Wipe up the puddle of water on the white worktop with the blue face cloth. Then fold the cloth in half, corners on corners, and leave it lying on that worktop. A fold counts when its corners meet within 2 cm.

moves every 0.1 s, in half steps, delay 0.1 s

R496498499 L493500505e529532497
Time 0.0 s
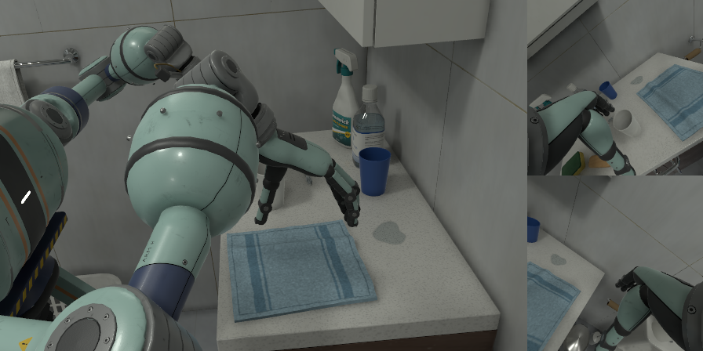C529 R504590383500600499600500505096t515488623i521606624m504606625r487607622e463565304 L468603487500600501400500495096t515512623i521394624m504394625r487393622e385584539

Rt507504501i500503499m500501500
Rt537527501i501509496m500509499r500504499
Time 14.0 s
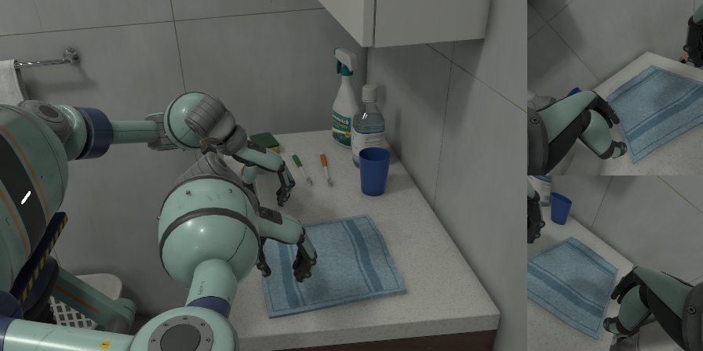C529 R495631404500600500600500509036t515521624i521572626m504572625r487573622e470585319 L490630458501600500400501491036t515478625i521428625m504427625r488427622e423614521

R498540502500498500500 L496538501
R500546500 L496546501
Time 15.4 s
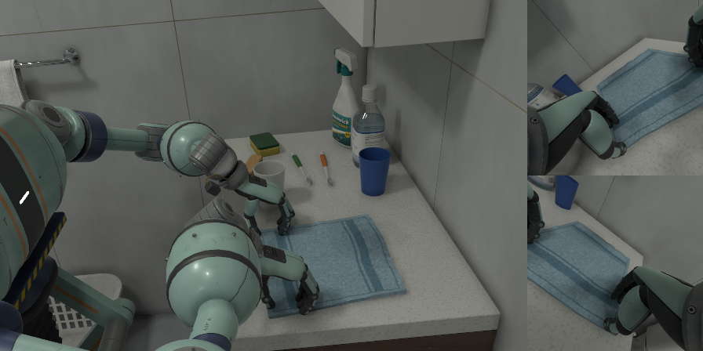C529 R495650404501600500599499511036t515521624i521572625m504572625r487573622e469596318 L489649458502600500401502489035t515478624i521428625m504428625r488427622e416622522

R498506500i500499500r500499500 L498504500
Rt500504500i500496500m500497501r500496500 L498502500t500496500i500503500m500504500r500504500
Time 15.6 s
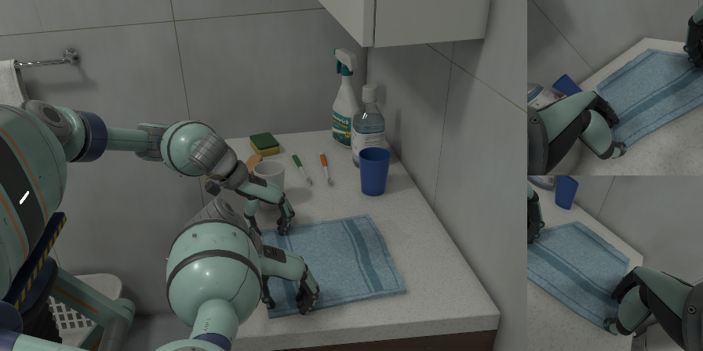C529 R495650404501600500599499511036t515521624i521572625m504572625r487573622e469596318 L489649458501600500401501489035t515478624i521428625m504428625r488427622e416622521

R496504499i500495500m500495500r500495500 Lt500495500i500504500m500505500r500505500
Rt500505500i500495500m500495500r500495500 Lt500495500i500504500m500505500r500505500
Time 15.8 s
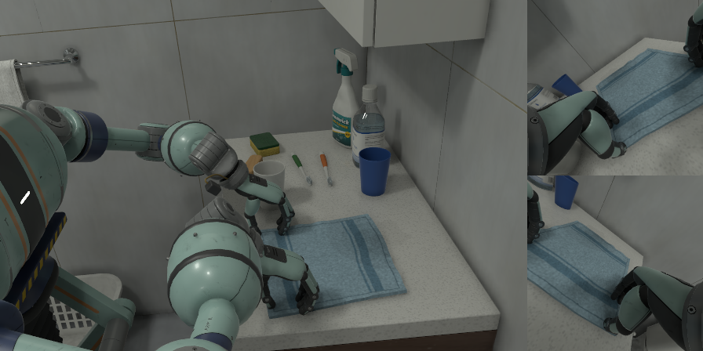C529 R496650404501600500599499511033t515522624i521571626m504571625r487571622e469596318 L489649458501600500401501489033t515477625i521429625m504430625r488429622e416622521

R496506499t500504500i500494500m500495500r500495500 Lt500495500i500504500m500505500r500505500
Rt500504500i500494500m500495500r500495500 Lt500495500i500504500m500505500r500505500
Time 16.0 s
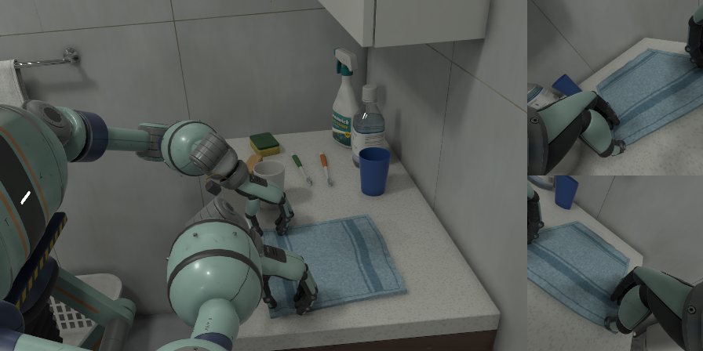C529 R495650404501600500599499511028t515524624i521568626m504567625r487567622e469595318 L489649458501600500401501489027t515474625i521431625m504432625r488432622e416622521

Rt500505500i500494500m500495500r500495500 Lt500495500i500504500m500505500r500505500
Rt500505500i500493500m500495500r500494500 Lt500495500i500504500m500505500r500505500
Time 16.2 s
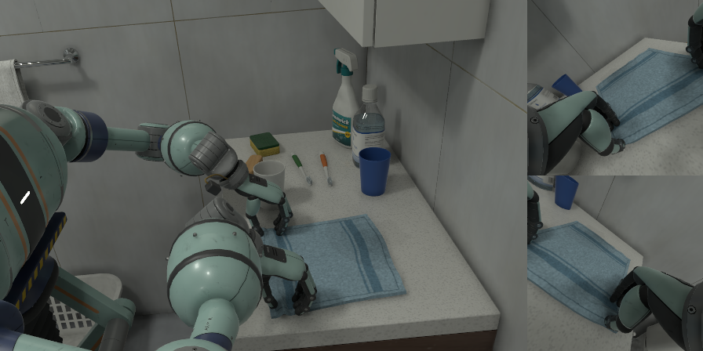C529 R495650404501600500599499511023t515526624i521565626m504564625r487564622e469596318 L489649458501600500401501489022t515472625i521434625m504435625r488436622e416622521

Rt500505500i500493499m500495500r500494500 Lt500495500i500504500m500505500r500505500
Rt500505500i500492499m500495500r500494500 Lt500494499i500505500m500505500r500505500
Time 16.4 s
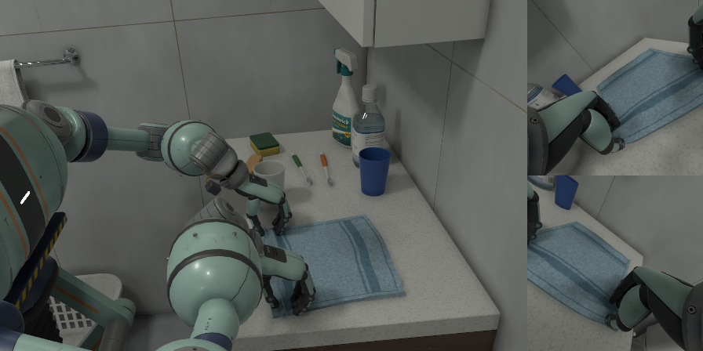C529 R495650404501600500599499511018t515528625i521561626m504561625r487560622e469595318 L489649458501600500401501489019t515471625i521436625m504438625r488439622e416622521

Rt500505500i500493499m500495500r500494500 Lt501493499i500505500m500505500r500505500
Rt500505500i500494500m500496500r500494500 Lt501492499i500505500m500505500r500505500
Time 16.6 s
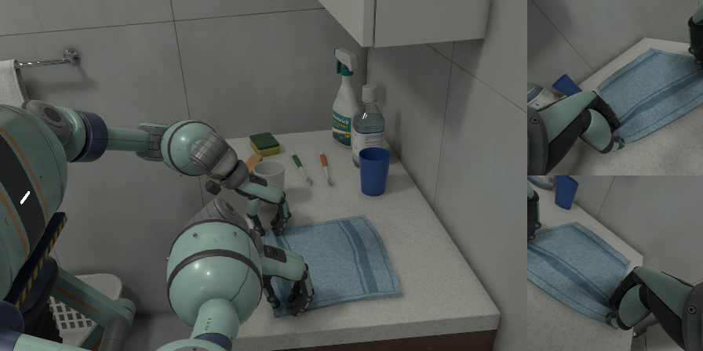C529 R495650404501600500599499511012t515531625i521557626m504558625r487557622e469596318 L489649458501600500401501489014t514469625i521438625m504441625r488442622e416622521

Rt500506500i500494500m500495500r500494500 Li500505500m500505500r500505500
Rt500507499i500494499m500495500r500494500 Lt500494500i500505500m500505500r500505500
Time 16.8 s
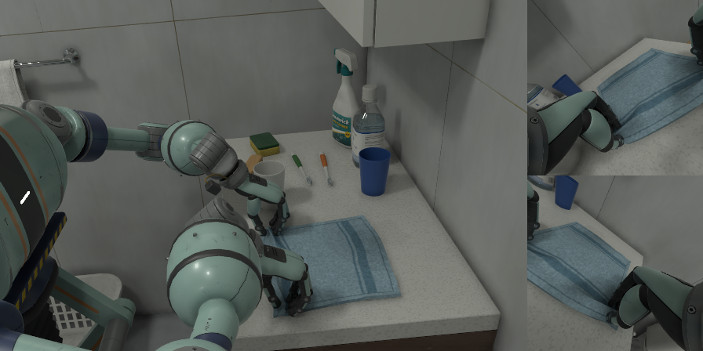C529 R495650404501600500599499511008t515532625i521555626m504556625r487553622e469595318 L489649458501600500401501489008t515465625i521442625m504443626r488445622e416622521

Rt500506499i500492498m500495500r500495500 Lt500494500i500505500m500506500r500505500
Rt500503499m500494500 Lt500498499i500505500m500506499r500506500
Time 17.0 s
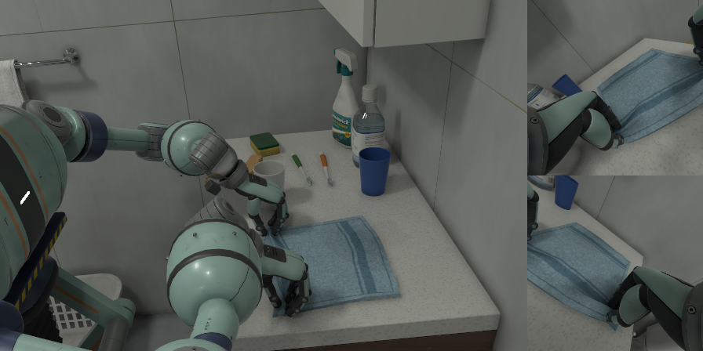C529 R495650404501600500599499511005t515533625i521553626m504554626r487549622e469595318 L489649458501600500401501489005t515465625i521444626m504445626r487448622e416622521

Rt500505499i500495499m500498499 Li500506500m500502499
Rt502522493i498489496m501494497 Li500507499
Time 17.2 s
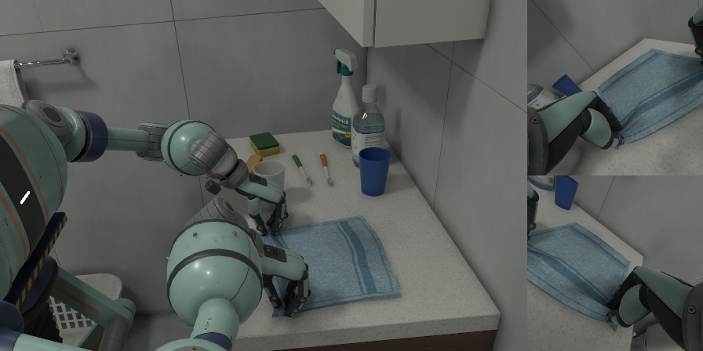C529 R496650404501600500599499511004t515532625i522551626m504552626r487547622e469595318 L489649458501600500401501489004t515466626i521446626m504447626r487452622e416621521

Rt504538483i497481491m501490494 Lt500495499m500502499
Rt506547474i497475486m501486492 Lt501478493i499510495m500507497
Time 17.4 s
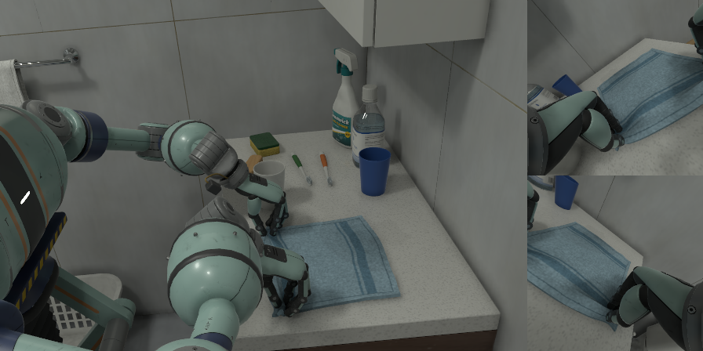C529 R495650404501600500599499511002t515533625i521550625m504551625r487547622e469595318 L489649458501600500401501489004t516467625i521449626m504447626r487453622e416621521

Rm501488493 Lt504464484i498518491m501511495
Lt506455475i498524487m501514493
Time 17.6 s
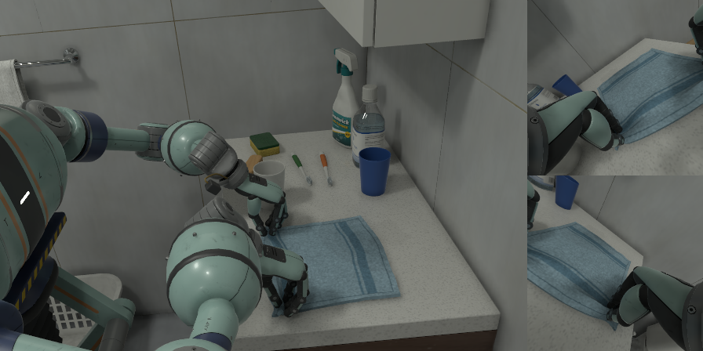C529 R495650404500600500599500511000t515535625i521550626m505550625r487547622e469595318 L489649458501600500401501489001t516464625i521449626m503448625r488453622e416622521

Lt505457475
Rt507545475
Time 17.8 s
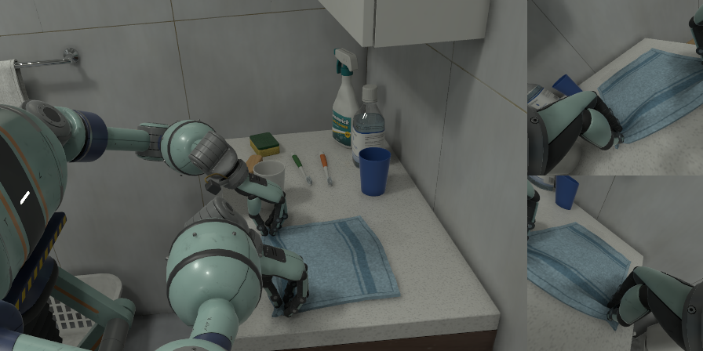C529 R495650404500600500599500511000t514535625i521551626m502549624r487547622e469595318 L489649458501600500401501489000t517463625i521448626m508448626r488453622e416621521

R498504500i497473486m503489494 L498506500
R498502500 L498504500
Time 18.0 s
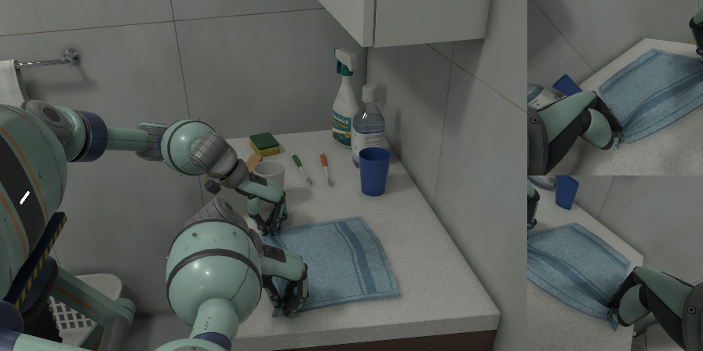C529 R495650404500600500599500511000t514536625i521551626m502550624r487547622e469596318 L489649458501600500401501489000t517463625i521448626m509448626r488453622e416621522

R500498500 L498500500
R490492498 L490492498500500502500
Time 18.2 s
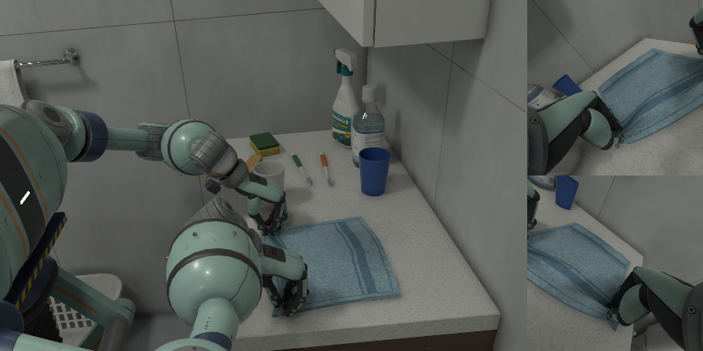C529 R495650404500600500599500511000t515535625i521550626m505550625r487547622e469595318 L489649458501600500401501489000t517463625i521448626m509448626r488453622e416621522

R478484496 L476484497499500504500
R456480496 L454480495499500506500i498525486
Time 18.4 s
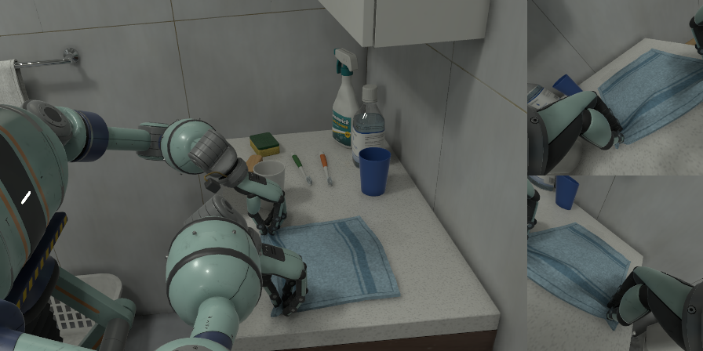C529 R494649404500600500599500511000t515536625i521551626m506549625r487547622e469595318 L488648458500600500401500488000t517463625i521448626m509448626r488453622e416621522

R432482493 L434482493498500508500
R430488493 L432490493500500508500
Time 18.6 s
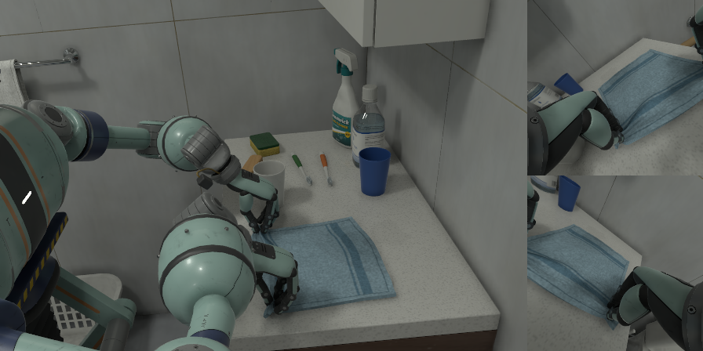C529 R489647403500600500599500511000t515536625i521551626m506549625r487547622e469594318 L483646457498600499401498489000t517463625i521448626m509448626r488453622e415620522

R446494494 L448494496501500506500
R470500496 L472498497
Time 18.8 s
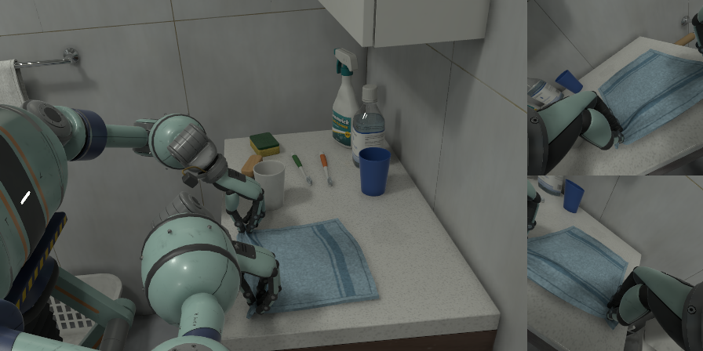C529 R482646402501600500599499511000t515536625i521551626m506549625r487547622e469594318 L476645457495600499401495488000t517463625i521448626m509448626r488453622e414619524

L490500498
R496500499 L496500499500500502500
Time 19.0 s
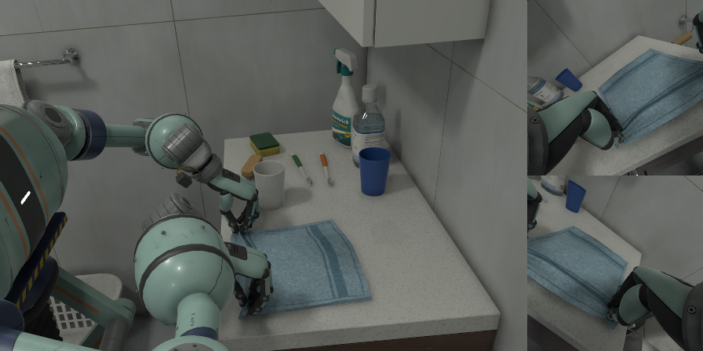C529 R480646402500600500599500511000t515536625i521551626m506549625r487547622e469594318 L474645456495600499401494488000t517463625i521448626m509448626r488453622e413619524

hold
hold
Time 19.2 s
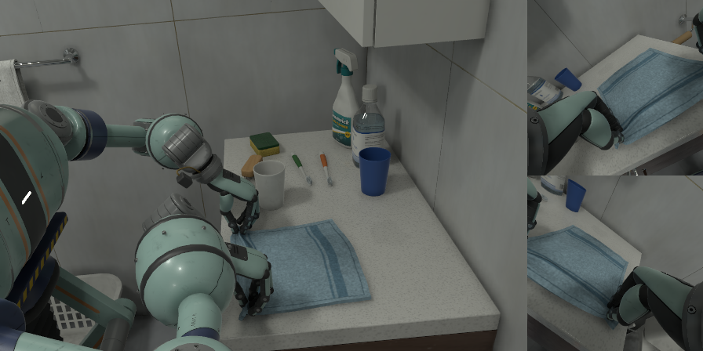C529 R480646402500600500599500511000t515536625i521551626m506549625r487547622e469595318 L474645456494600499401494488000t517463625i521448626m509448626r488453622e413619524

hold
hold
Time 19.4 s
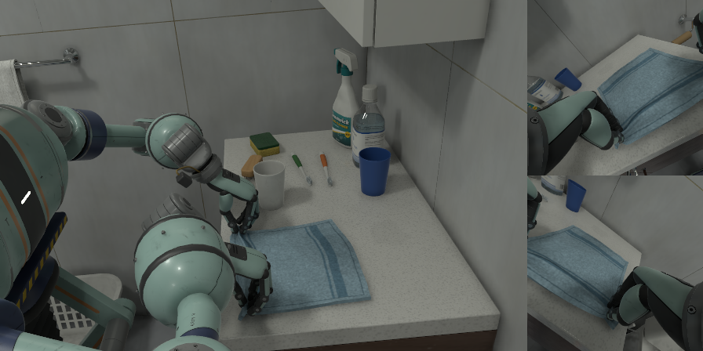C529 R480646402500600500599500511000t515536625i521551626m506549625r487547622e469595318 L474645456494600499401494488000t517463625i521448626m509448626r488453622e413619524

hold
hold
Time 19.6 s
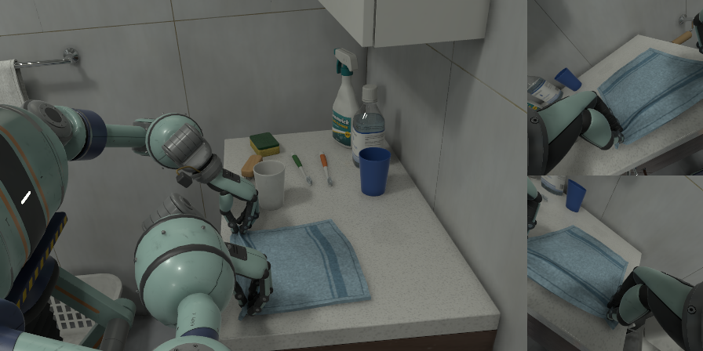C529 R480646402500600500599500511000t515536625i521551626m506549625r487547622e469595318 L474645456494600499401494488000t517463625i521448626m509448626r488453622e413619524

hold
hold
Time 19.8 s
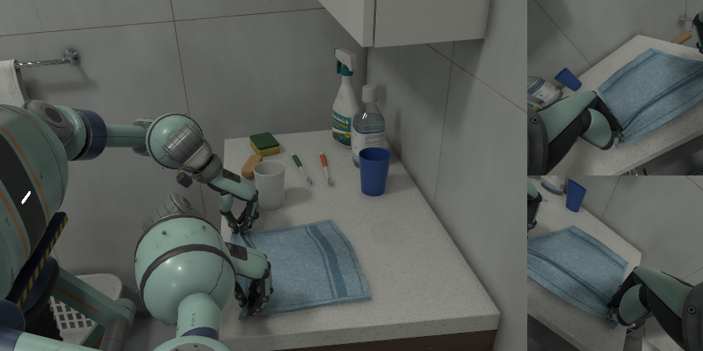C529 R480646402500600500599500511000t515536625i521551626m506549625r487547622e469595318 L474645456494600499401494488000t517463625i521448626m509448626r488453622e413619524

hold
hold
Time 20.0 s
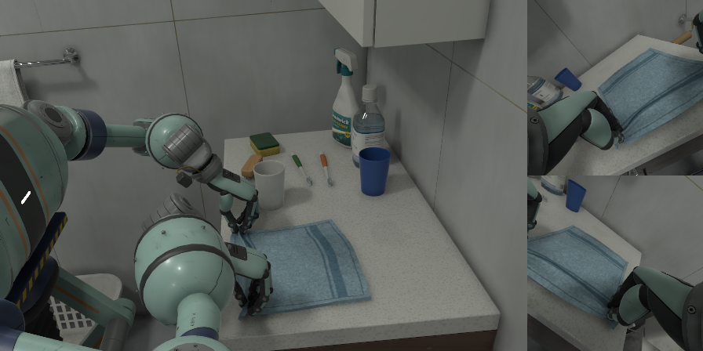C529 R480646402500600500599500511000t515536625i521551626m506549625r487547622e469595318 L474645456494600499401494488000t517463625i521448626m509448626r488453622e413619524

hold
hold
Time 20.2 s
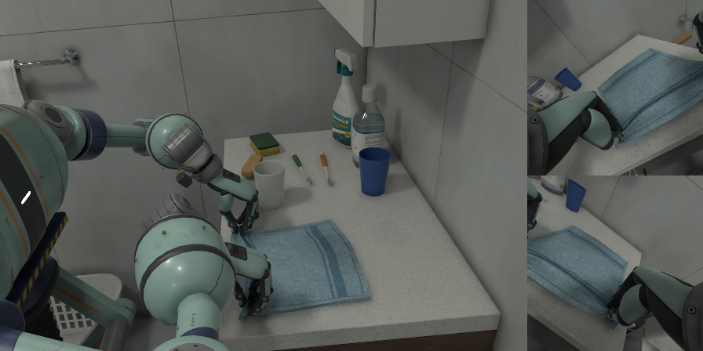C529 R480646402500600500599500511000t515536625i521551626m506549625r487547622e469595318 L474645456494600499401494488000t517463625i521448626m509448626r488453622e413619524

hold
hold
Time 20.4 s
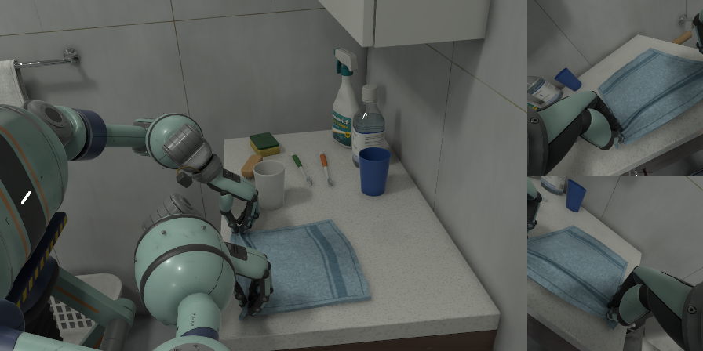C529 R480646402500600500599500511000t515536625i521551626m506549625r487547622e469595318 L474645456494600499401494488000t517463625i521448626m509448626r488453622e413619524

hold
hold
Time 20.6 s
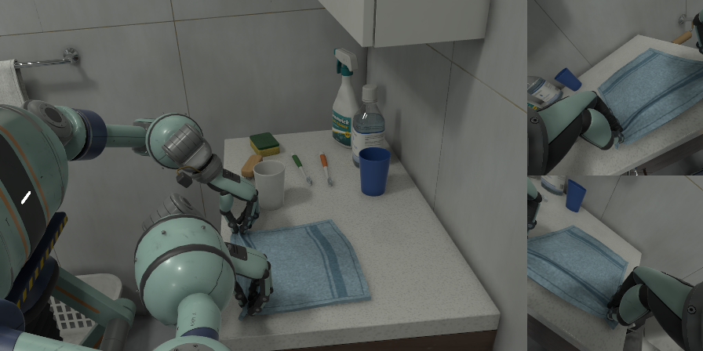C529 R480646402500600500599500511000t515536625i521551626m506549625r487547622e469595318 L474645456494600499401494488000t517463625i521448626m509448626r488453622e413619524

hold
hold
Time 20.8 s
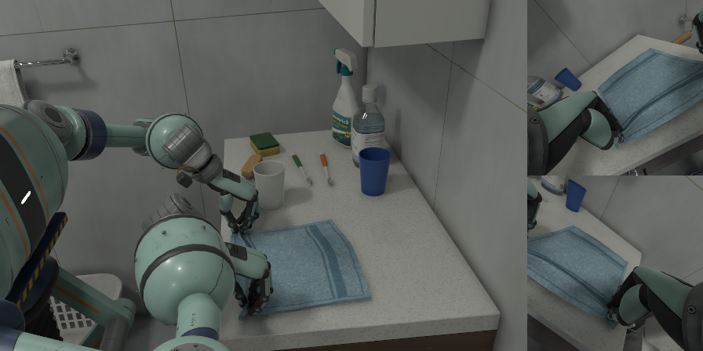C529 R480646402500600500599500511000t515536625i521551626m506549625r487547622e469595318 L474645456494600499401494488000t517463625i521448626m509448626r488453622e413619524

hold
hold
